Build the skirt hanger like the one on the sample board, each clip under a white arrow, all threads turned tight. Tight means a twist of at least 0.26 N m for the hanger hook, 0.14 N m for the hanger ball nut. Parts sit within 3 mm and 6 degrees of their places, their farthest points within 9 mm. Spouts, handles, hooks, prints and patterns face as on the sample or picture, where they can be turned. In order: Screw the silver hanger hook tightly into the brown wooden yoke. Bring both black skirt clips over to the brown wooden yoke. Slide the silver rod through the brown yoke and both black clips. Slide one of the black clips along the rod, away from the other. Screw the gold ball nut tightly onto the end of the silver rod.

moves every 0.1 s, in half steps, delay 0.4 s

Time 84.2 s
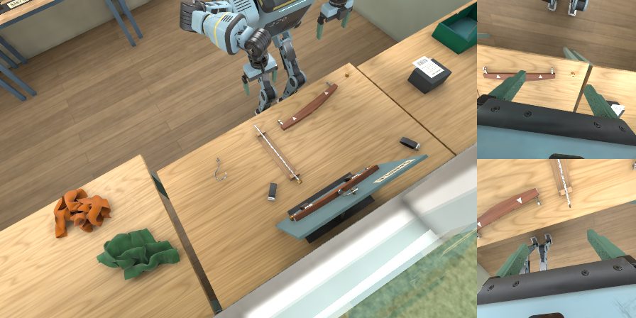C564 R499716432500600499411500455110e438665480 L574706490501600500590500544110e631667539

hold
B502498500
B508493500
B516487500
B524481500
B531475500
B537470500
B541467499
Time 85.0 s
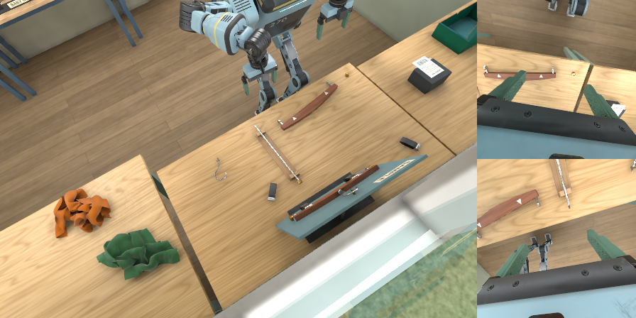C564 R498715429500600499411500455110e437665476 L573706487501600499590500544110e630667535

B543465499
B543465500
B541466500
B539468500
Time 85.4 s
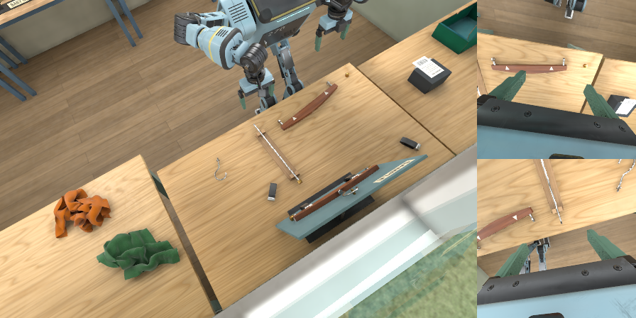C564 R493715409500600499411500455110e432665457 L568706468501600500590500544110e626667516

B535471500
B529476500
B522482499
B515488499
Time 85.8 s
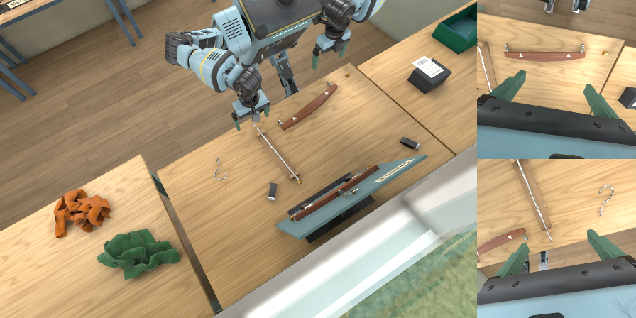C564 R488716386500600499410500455110e427665435 L563707445501600500590499544110e621667493

B507495500
hold
hold
hold
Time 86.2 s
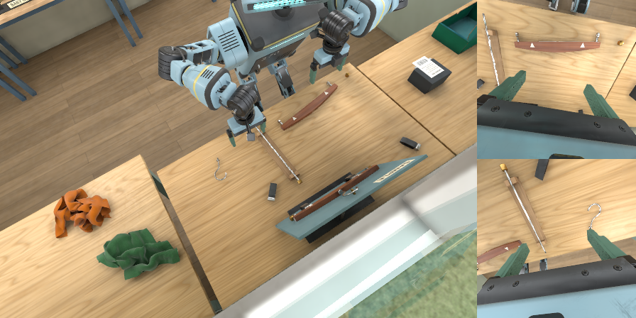C564 R484716373500600500410500456110e424666422 L560707431501600500590499544110e618667480

hold
hold
hold
hold
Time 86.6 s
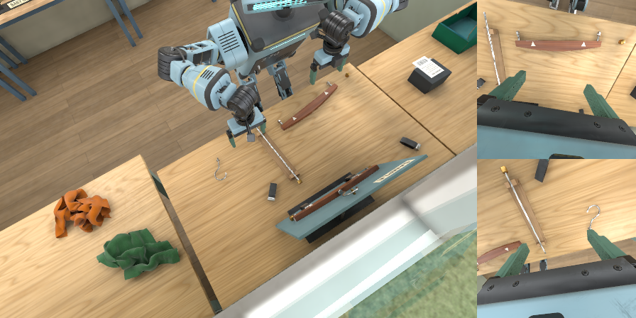C564 R485715374500600499410500455110e424665422 L560706432501600500590500544110e618667480

hold
hold
hold
R498500500
R496498497496500501500
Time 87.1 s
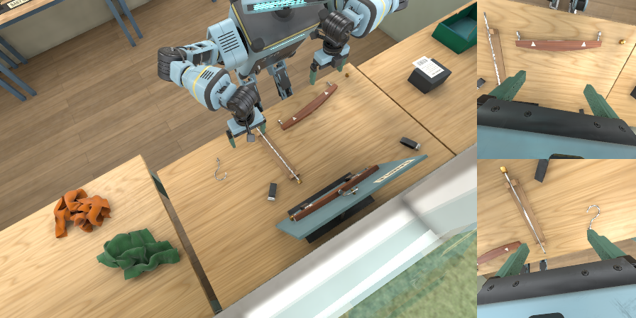C564 R485716373500600499410500456110e424665421 L560706431501600500590499544110e618667480

R493496493494500501500
R491496491492500501500
R488496486490498503500e492492511
R482494483488498502500e492488515
R480490483485498504500e490488517
R477488480481498503500e485490518
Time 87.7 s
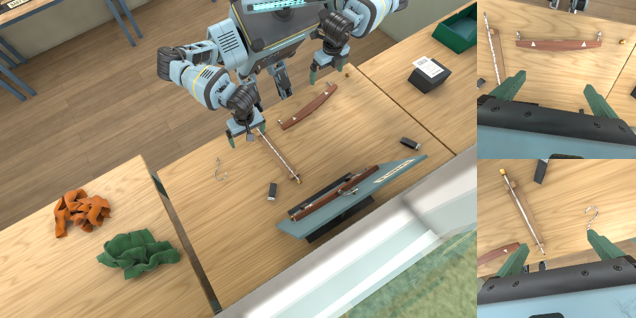C564 R484715372500600496410498456110e423665422 L560706431501600500590499544110e618667480

R475486476479498503500e483490520
R471484476477498505500e483490522
R467482473475496506500e482488526
R466478473475494506500e480488527
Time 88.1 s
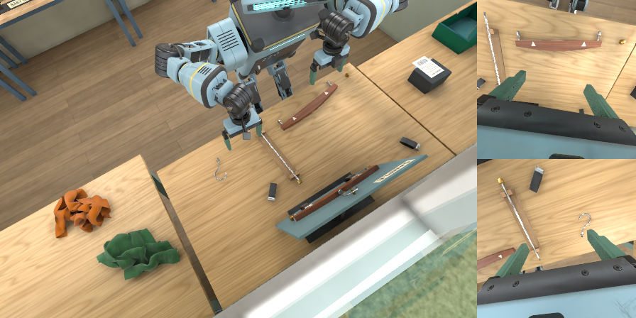C564 R480713369498599486411491455110e421663426 L560706431501600500590499544110e618667480

R464476473473494506500e478490529
R462474472471494508500e475490533
R459470474469492508500e473492534
R459466476469490508500e473494536
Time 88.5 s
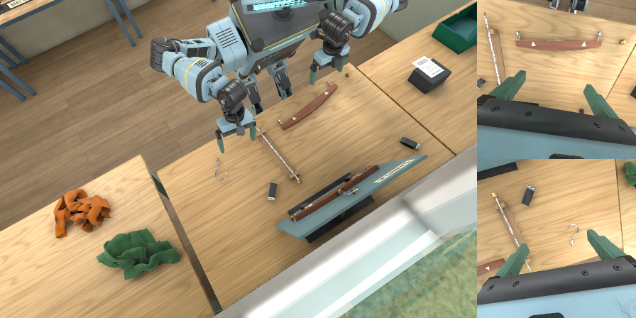C564 R473710363495595469413481455110e417661431 L560707431501600500590499544110e618667480

R461466478468490510500e472496538
R460466480468488510500e472498538
R462464482468486512500e470500540
R464462485468484512500e468504540
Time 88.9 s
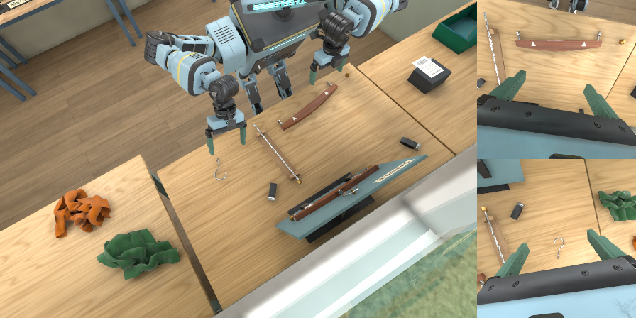C564 R465704357493585449417466456110e411659438 L560706431501600500590500544110e618667480

R467464489468484512500e468508542
R472464496468482512500e467510544
R478466501468480514500e467514544
R483468504468478514500e468518542
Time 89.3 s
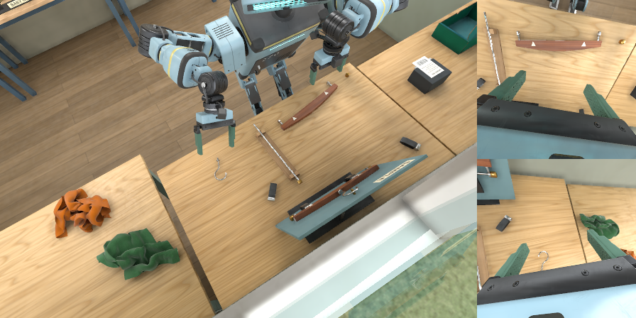C564 R457696353492570429424450459110e404659447 L560706431501600500590500544110e618667480

R491472507470476514500e466524540
R499468506466472509500e466530538
R508460499461468504500e465540531
R521456497457464502500e467548521
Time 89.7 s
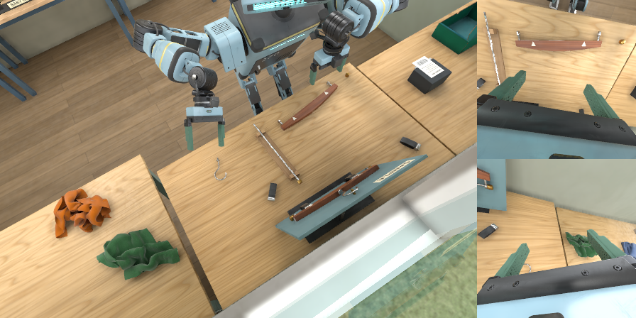C564 R451688352498551414435434463110e397662456 L560706431501600500590500544110e618667480

R532460501458458500500e470550514
R543468512459454502500e470554510
R549478525463452507500e473556504
R555488536464450509500e478558499
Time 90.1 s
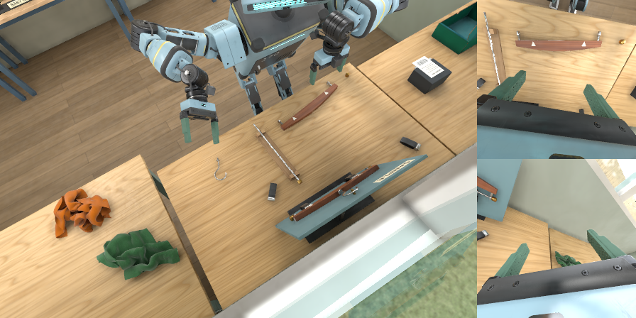C564 R451681353515526405447421470110e390670462 L560707431501600500590500544110e618667480

R557494540466450511500
R553500540470450514500
R547504539471452518500
R545518541473454520500e495548477
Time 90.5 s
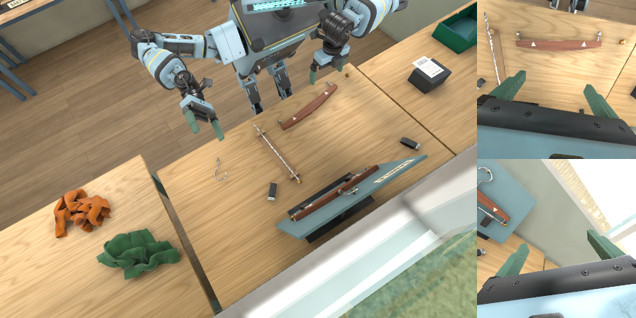C564 R460675357547500412459412478110e384682464 L560706431501600500590500544110e618667480

R542536542476454525500e498552471
R540552542482454530500e503546468
R537564540483456536500e505538468
R533574539486460538500e507532469
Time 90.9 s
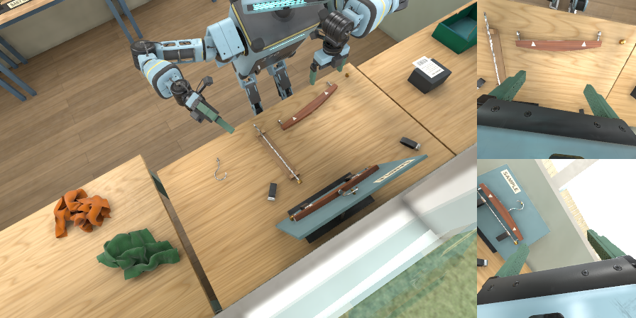C564 R471675365576490435476404487110e382693460 L560706431501600500590500544110e618667480

R525584536488462541500e509530467
R516590531490464545500e511526465
R508592525493468548500e513518464
R497592520495472550500e513514466
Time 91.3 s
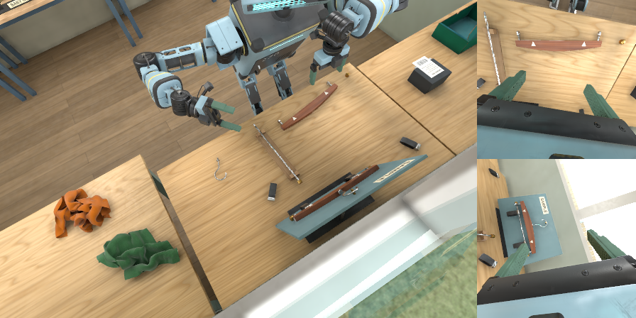C564 R479687374593503464502400497110e383701454 L560706431501600500590499544110e618667480

R488590514495474550500e513512466
R479586507497478550500e515508466
R471578502499480550500e517506466
R464572497499484550500e519504468
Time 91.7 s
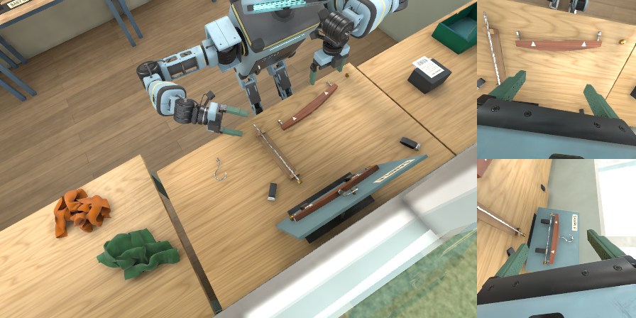C564 R482706380593533486534406507110e386706446 L560706431501600500590499544110e618667480

R459562492499488550500e518502470
R453552489499492548500e516498474
R449544487497494546500e516494476 Le500498502
R449536487498496544500e516494476
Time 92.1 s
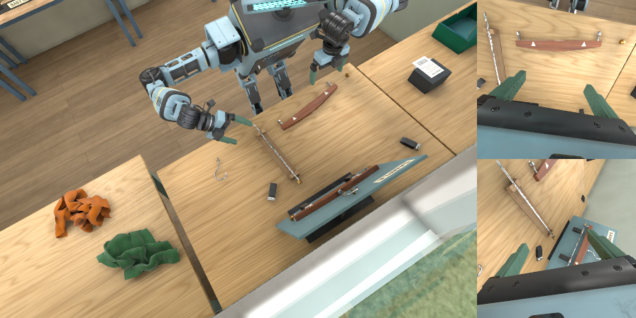C564 R477724381576565499564425517110e389707440 L560706431501600500590499544110e618667480

R445526486498498544500e515490478 Le500500502
R449518487500500540500e517490480
R454510485499500536500e515492482
R457506488499502532500e514492486
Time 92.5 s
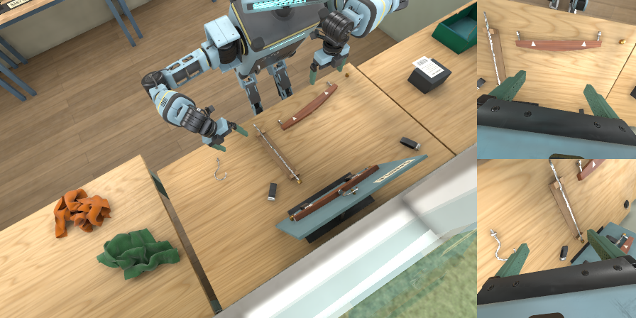C564 R467735379551586502584450522110e393707435 L560707431501600500590499544110e618667480

R459502488498504528500e512490490
R465500491498504526500e509490491
R471498492499502522500
R475496492499502518500
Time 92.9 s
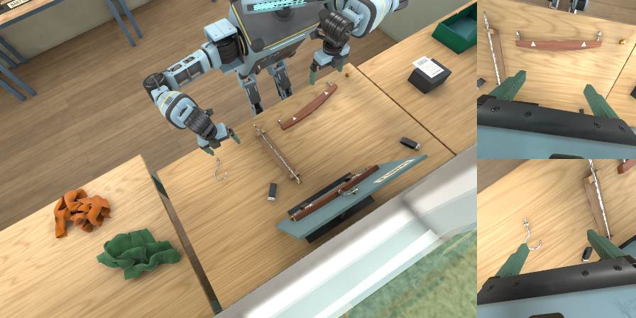C564 R457739376524597501595477522110e395705431 L560706431501600500590499544110e618667480

R480496495500502514500
R486498496499502510500
R492498499
hold
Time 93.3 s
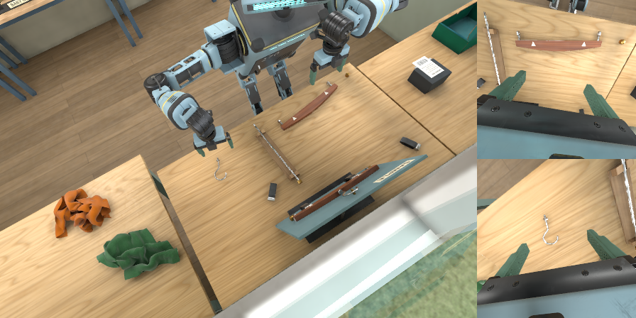C564 R449738374506600500598494520110e397703429 L560706431501600500590499544110e618667480

R500500500
hold
hold
R500504500502500500460 L503500496498510502460
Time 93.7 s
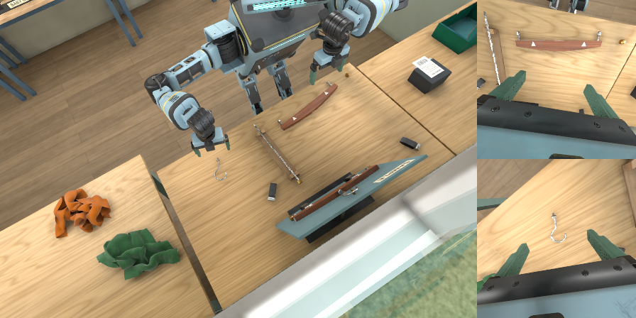C564 R447738373500600500598500519110e397703429 L560706431501600500590499544110e618667480

R500510500502500500460 L507500493495522503460
R500520500500500500460 L514498488491540507460
R500530500500500500460 L519498482484556510460
R500536500500500500460 L524498475480572511463
R500542502500500500460 L526496473478582511500
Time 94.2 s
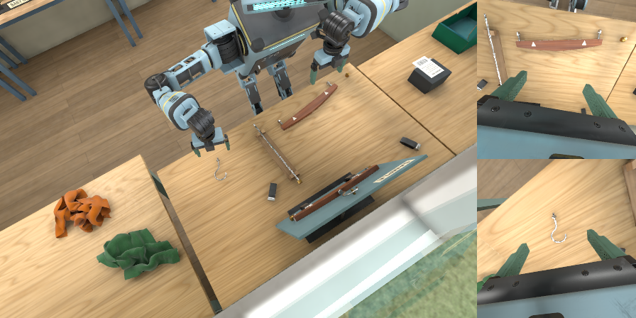C564 R447739373500600500598500519096e397703429 L561707431500600498593501537092e619668480

R500544500500500500473 L526496473475586508500e537538511
R500542500 L526498473471586506500
R500538500 L526496473467586503500
R500534502 L526496471465584503500
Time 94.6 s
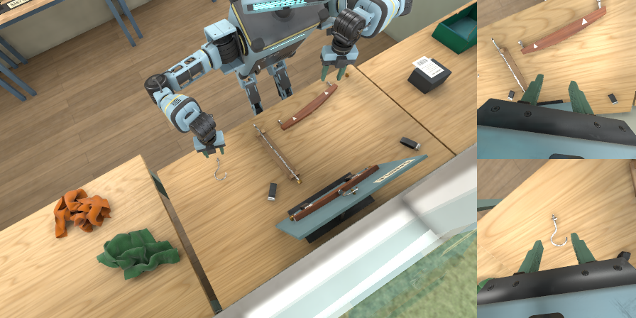C564 R447746373500600500598500519039e397705430 L565706426488599488599510486040e626676481

R500524500 L526496473462582501500
R500514500 L526496473458582498500e528540516
R500506500 L528494474454580495500e526534518
L528494474452578493500
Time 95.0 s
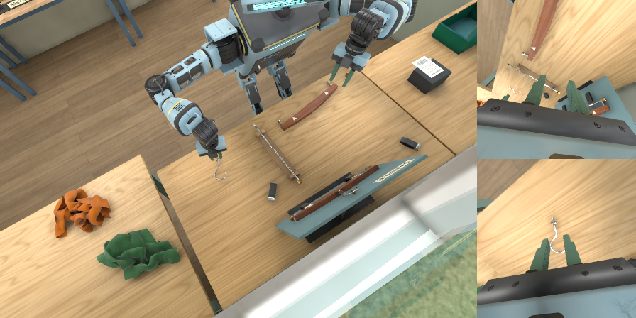C564 R447755373500600500598500519027e396706430 L571705420474594478570503429040e633685484

L526494473449576491500
L526496473445574490500
L528494474443570488500
L528494474441566486500
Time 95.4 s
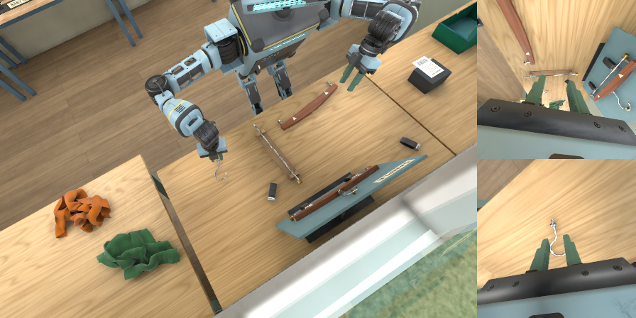C564 R447757373500600500598500519027e396707430 L576704415460586468519474405040e639693487

L524494475445560486500e510532512
L521496481453552487500
L514496486465538491500
L509500491477524495500
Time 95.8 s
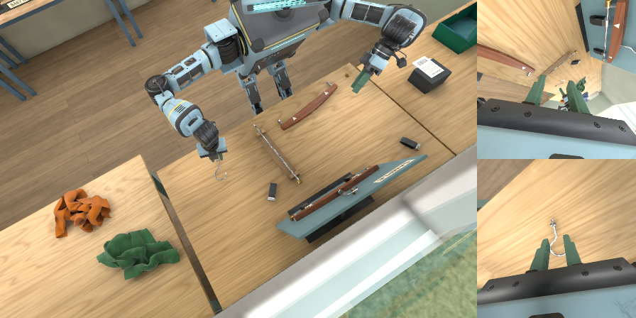C564 R447757373500600500598500519027e396707430 L582702409448575459469439427040e642703489

L503498496488512496500
hold
hold
L500500500
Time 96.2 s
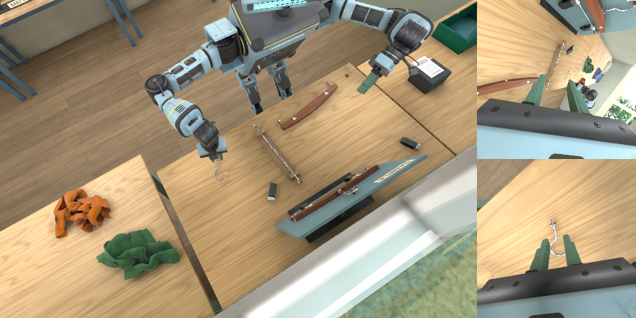C564 R447757373500600500598500519027e396706430 L586701406440567456447426458040e643708490

R500502500500500500494
R500506500
R500514502
R497526504500502500500
R495536503
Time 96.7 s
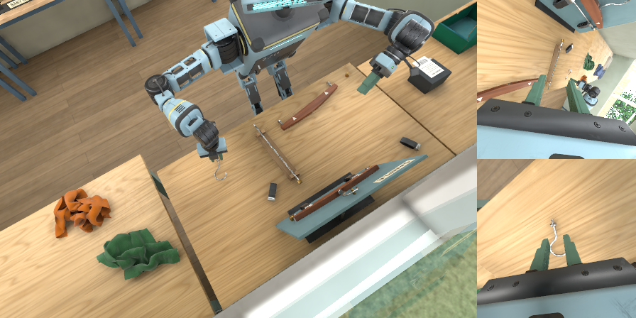C564 R447757373500600500598500519027e396706430 L586701406440567456446426460040e643708490

R495542503500502500500
R498544502
R498538502
R500528502
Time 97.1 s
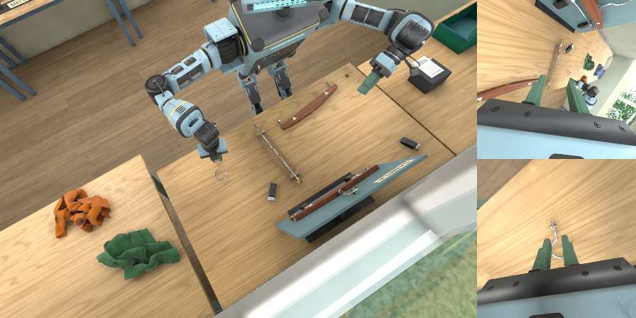C564 R446761374500600500598500518021e395707431 L586701406440567456446426460040e643708490

R500516500
R500508500
R500504500
R500502500500500500480
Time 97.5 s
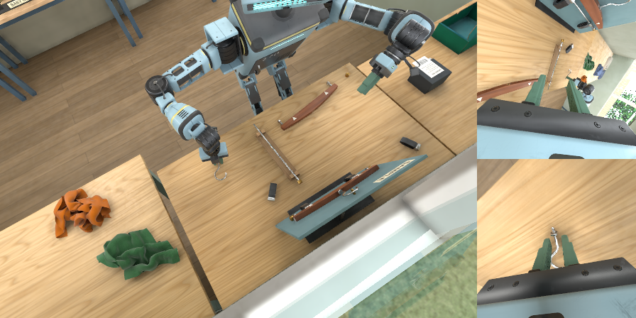C564 R446769374500600500598500517021e395709431 L586701406440567456446426460040e643708490

hold
hold
hold
hold
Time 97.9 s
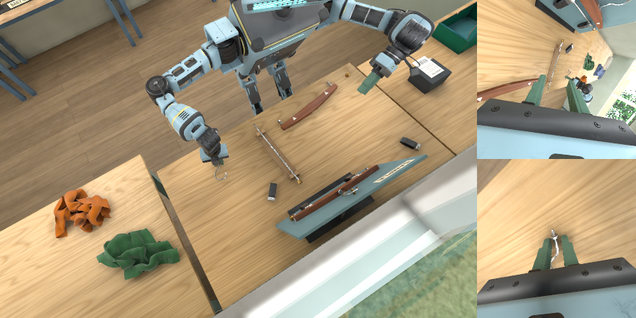C564 R446770374500600500598500517021e395709431 L586701406440567456446426460040e643708490

hold
R498494500
R500484500
R508466501500498500500
R518454503502492498500
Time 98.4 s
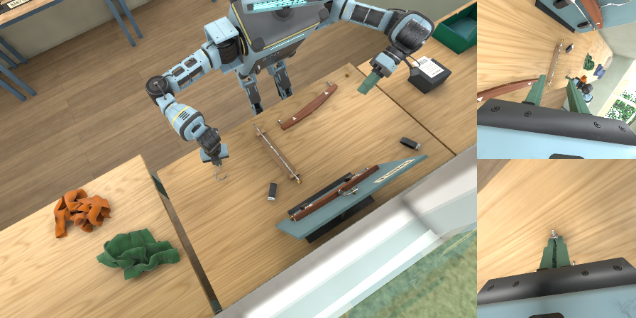C564 R446770374500600500598500518004e395709431 L586701406440567456446426460040e643708490

R540448506503482492500
R561448509504472488500e519482479 Le500500498
R585454514506462487500
R601458516506456485500
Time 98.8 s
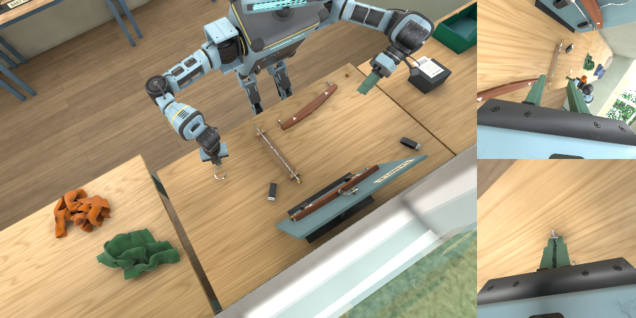C564 R447766374500600500598500519004e396708431 L586701406440567456446426460040e643708490

R608464520507452483500
R608464520505450480500
R608464520505452479500
R608464520503452476500e552484461
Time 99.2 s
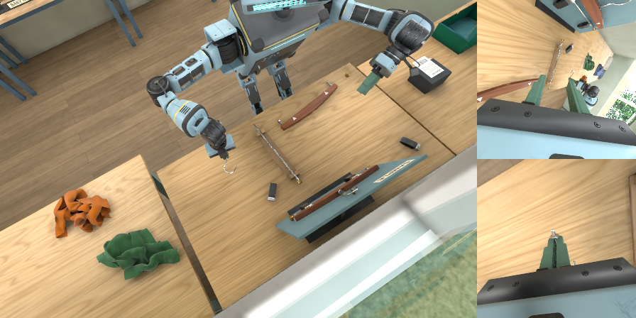C564 R461755377508600505591491541004e401704424 L586701406440567456446426460040e643708490

R608464520501452476500e554482463
R609462518499454476500e558486464
R608464520497454475500e562492464
R609464518496454473500e565490467
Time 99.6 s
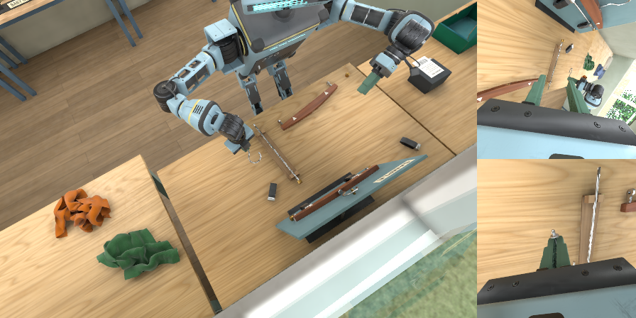C564 R485748381519597513568477569004e412701415 L586701406440567456446426460040e643708490

R609464518496454473500
R608462520494456471500
R608464520494456471500
R609462518492458471500
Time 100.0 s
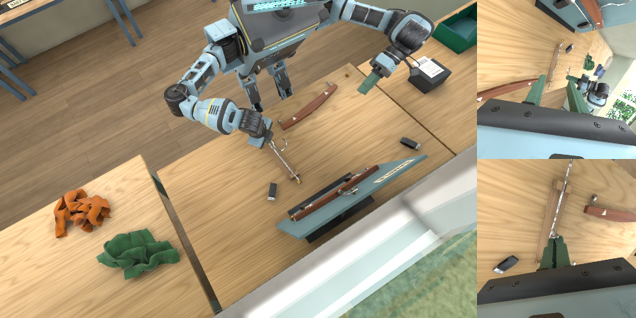C564 R508740385530593521535469588004e426699407 L586701406440567456446426460040e643708490

R608464520490458470500
R608462520488460468500e575496486
R608462520489462466500
R607462517486462468500
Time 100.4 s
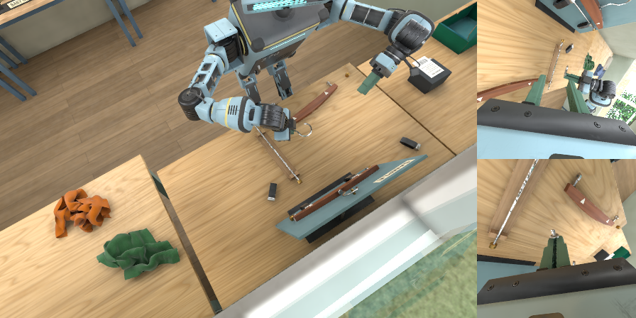C564 R531731389540587529497470595004e442699402 L586701406440567456446426460040e643708490

R599464516486464468500
R589468515488468472500
R567476512491476478500 L500500500
R547482509494484485500 L500498500
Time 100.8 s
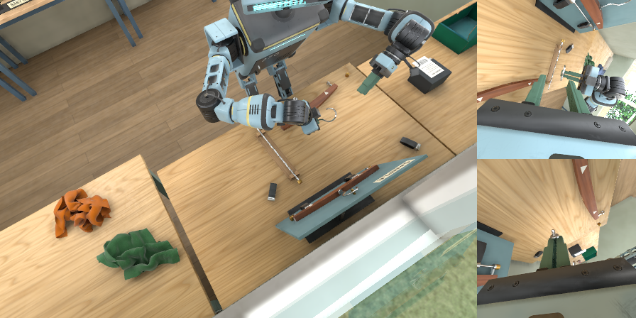C564 R555723393550579535463482591004e460699399 L586701406440567456446426460040e643708490

R524492503497492492500
R506498501499498496500
hold
hold
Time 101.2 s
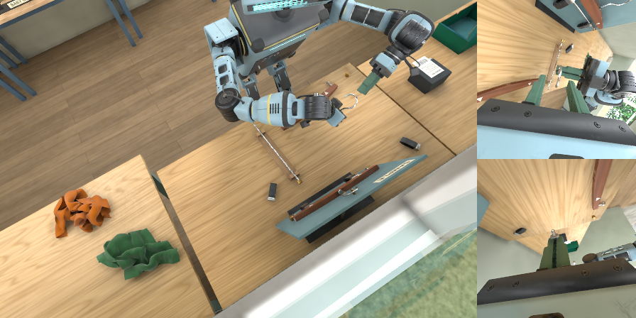C564 R572717396555573541443498582004e473700400 L586701406440567456446426460040e643708490

R500500500 L496504499500500500484
L492508497
L483516493
L475522488
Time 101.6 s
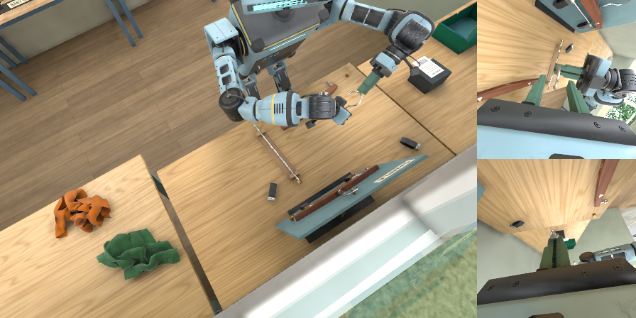C564 R573716397557571541441500581004e474700400 L586701406440567456446426460040e643708489

L470528484
L468532481
L472530482
L480522487
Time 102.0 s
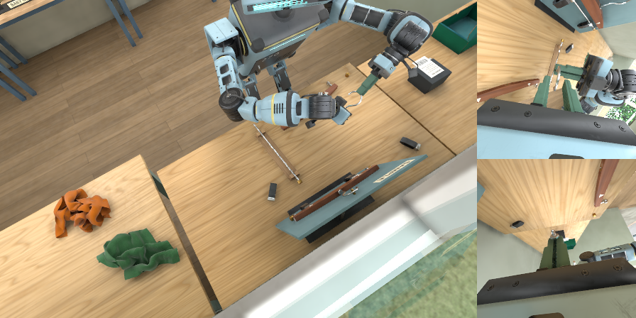C564 R573717397557571541441500581004e474700400 L583703405440567456446426460024e642709488

L489514492
L493508495
L496504497
hold
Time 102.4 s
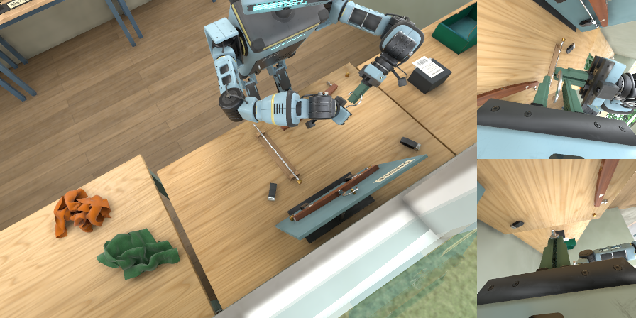C564 R573717396557571541441500581004e474700400 L577709401440567457446426460024e639712485

L500500500500500500476
hold
hold
hold
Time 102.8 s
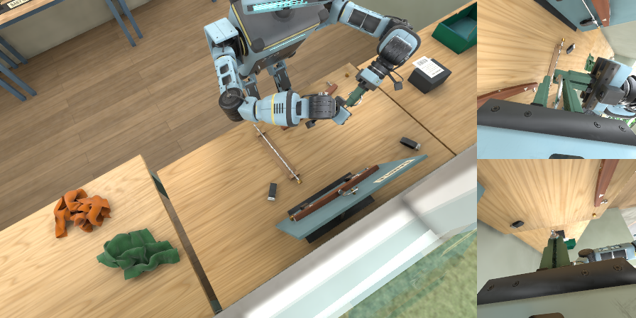C564 R573717397557571541441500581004e474700400 L576711400440567456446426460024e639713484

hold
hold
R500500500500500500518
hold
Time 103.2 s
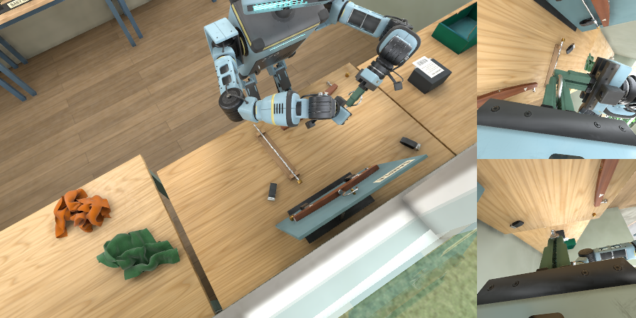C564 R573717397557571541441500581004e474700400 L576711400440567456446426460004e639713484

hold
hold
R498496498500500500528
R493492495
R487484492
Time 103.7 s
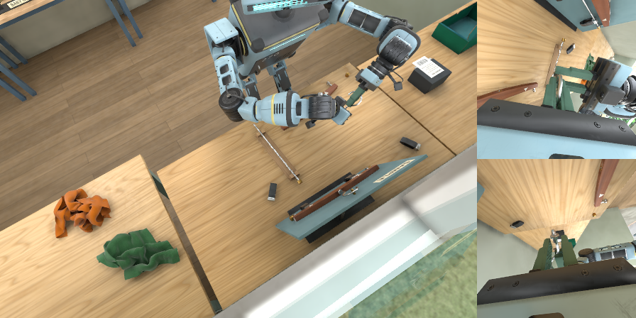C564 R573717397557571541441500581022e474700400 L576711400440567456446426460004e639713484

R482478487
R482476487
R485482490
R491488493
